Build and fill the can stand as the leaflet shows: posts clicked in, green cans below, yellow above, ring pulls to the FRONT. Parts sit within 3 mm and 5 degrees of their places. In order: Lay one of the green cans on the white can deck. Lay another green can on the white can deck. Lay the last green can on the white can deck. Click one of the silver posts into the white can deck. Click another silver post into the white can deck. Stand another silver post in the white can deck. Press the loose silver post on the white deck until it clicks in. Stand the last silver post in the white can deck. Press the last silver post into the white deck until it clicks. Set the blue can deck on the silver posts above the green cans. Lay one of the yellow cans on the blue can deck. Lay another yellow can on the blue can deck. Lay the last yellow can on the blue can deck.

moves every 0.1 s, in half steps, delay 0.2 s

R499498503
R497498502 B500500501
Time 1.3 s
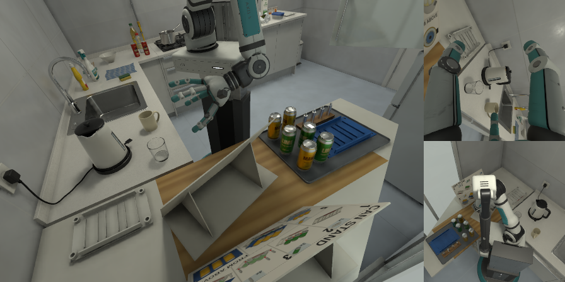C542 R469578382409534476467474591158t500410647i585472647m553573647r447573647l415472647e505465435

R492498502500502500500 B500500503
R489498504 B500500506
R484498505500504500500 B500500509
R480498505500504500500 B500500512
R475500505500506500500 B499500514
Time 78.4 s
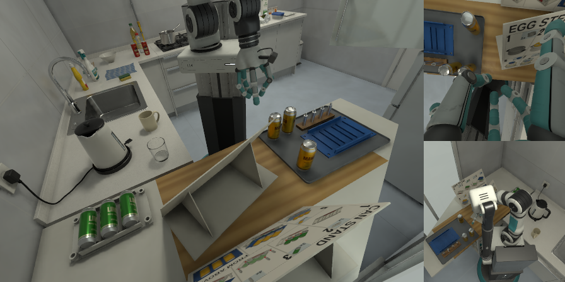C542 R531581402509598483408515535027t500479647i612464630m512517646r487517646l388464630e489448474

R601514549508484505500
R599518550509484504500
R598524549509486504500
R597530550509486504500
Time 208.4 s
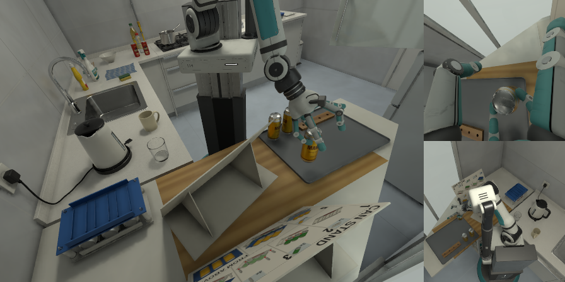C542 R575603366555573459442568545086t500450647i613463629m532541647r468540647l388464630e514468433

R476410484500498500500m484496498r516496498
R471404478500494500500t500497500m485498498r515499498
R465412472500494500500
R463422469500492500500t500498500m485498497
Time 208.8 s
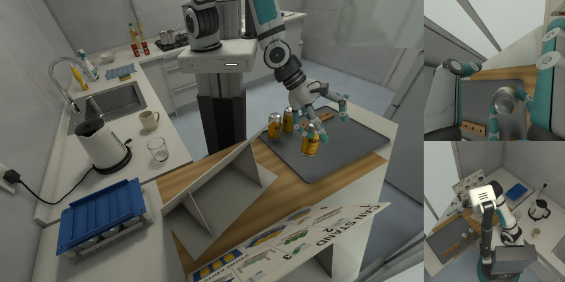C542 R572588362555573459442569544086t500450647i613463629m532541647r468541647l388464630e506460442

R456422461500490500500r515499497
R446422455498490501500m485498497
R437424452498490501500
R431430450500488500500
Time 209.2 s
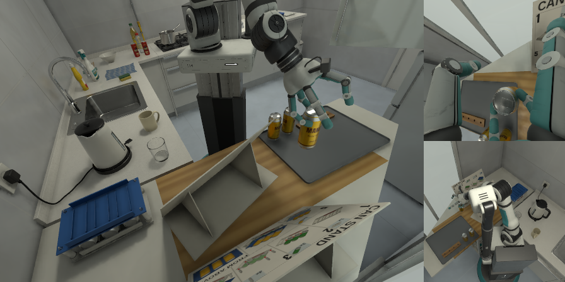C542 R564572354558572463439569540090t500448647i613463629m532543647r468543647l388464630e498455447

R426436446500488500500
R425442444500488500500r516496498
R423446444499488498500m484496498
R418450444499490498500
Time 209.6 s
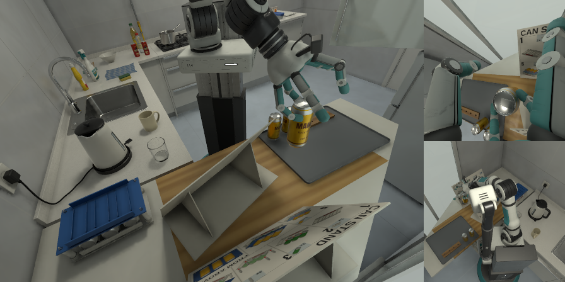C542 R549558343561572467436569534091t500448647i613463629m532544646r468544646l388464630e491455445

R412456445499490498500
R410460446497492499500m484495497r516495497
R409466449497494499500
R408470450500494500500m484494497
